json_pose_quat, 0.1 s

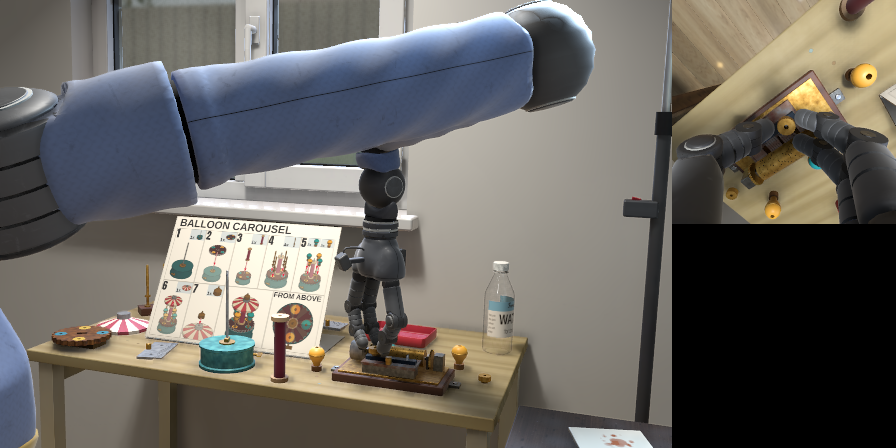R 758 -320 75, 1 1 -100, 57 82 1, 21, tips 0 -22 177, 15 21 178, -15 21 178. Camera -418 -803 446, 89 43 -14, 43 -90 2
{"arm": {"position": [0.758, -0.320, 0.075], "rotation": [0.003, 0.297, 0.955, 0.006], "gripper": 0.021, "thumb": [0.000, -0.022, 0.177], "index": [0.015, 0.021, 0.178], "middle": [-0.015, 0.021, 0.178]}}

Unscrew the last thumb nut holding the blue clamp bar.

{"arm": {"position": [0.758, -0.320, 0.074], "rotation": [-0.002, 0.483, 0.875, 0.007]}}
